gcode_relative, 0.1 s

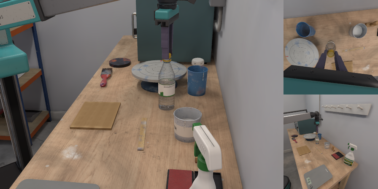R 657 573 222, 0 0 -100, 52 -86 0, 31. Camera 1464 -141 572, -73 53 -43, 60 80 -3

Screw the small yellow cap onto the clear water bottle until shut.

G91 G1 X0.0 Y0.0 Z0.0 A0.0 B0.0 C0.0 S0.0
